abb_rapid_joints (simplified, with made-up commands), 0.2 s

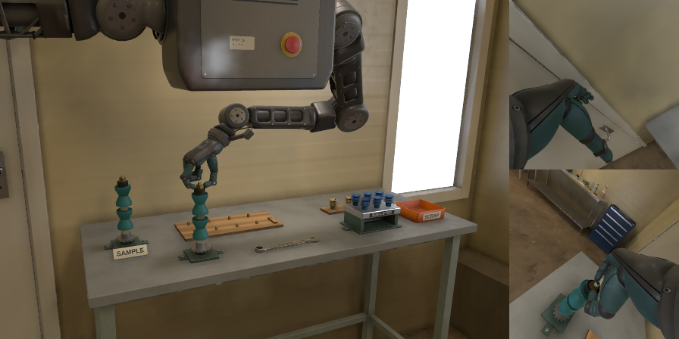R joints 34 37 -84 126 50 -53 -20, 203 46 190, -1 8 -100, -20 98 8, 12, tips 17 28 106, 18 67 108, 6 43 70, -10 41 62. L joints 19 84 13 115 83 -89 24, 456 444 598, 0 0 -100, -100 0 0, 96, tips 15 12 123, 21 -106 124, 4 -106 125, -13 -107 122. Torso joints 565. Base. Camera -863 361 509, 89 -40 -23, -41 -91 1
T_ROB_R: MoveAbsJ [33.6,36.5,-84.2,125.9,49.8,-52.6,-20.1], v10, fine, tool0;
T_ROB_R: g_MoveTo 11.7;
T_ROB_R: Set_thumb [17.3,28.0,106.0];
T_ROB_R: Set_index [17.7,66.5,108.2];
T_ROB_R: Set_middle [6.3,43.0,70.1];
T_ROB_R: Set_ring [-9.9,40.8,61.9];
T_ROB_L: MoveAbsJ [19.5,84.0,13.2,115.2,82.9,-88.5,23.6], v10, fine, tool0;
T_ROB_L: g_MoveTo 96.0;
T_ROB_L: Set_thumb [15.0,12.0,123.1];
T_ROB_L: Set_index [21.1,-105.6,124.2];
T_ROB_L: Set_middle [4.0,-106.2,125.3];
T_ROB_L: Set_ring [-12.6,-106.9,121.5];
Set_torso [564.7];
Set_base [0.0,0.0,0.0];

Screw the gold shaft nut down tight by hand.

T_ROB_R: MoveAbsJ [43.9,30.0,-88.0,116.8,76.3,-59.8,-51.7], v300, fine, tool0;
T_ROB_R: g_MoveTo 12.3;
T_ROB_R: Set_thumb [17.9,28.1,106.1];
T_ROB_R: Set_index [16.9,66.5,108.2];
T_ROB_R: Set_middle [6.3,43.2,73.2];
T_ROB_R: Set_ring [-10.0,40.4,64.7];
T_ROB_L: MoveAbsJ [19.6,84.0,13.3,115.1,83.0,-88.6,23.6], v10, fine, tool0;
Set_base [0.0,0.1,0.0];
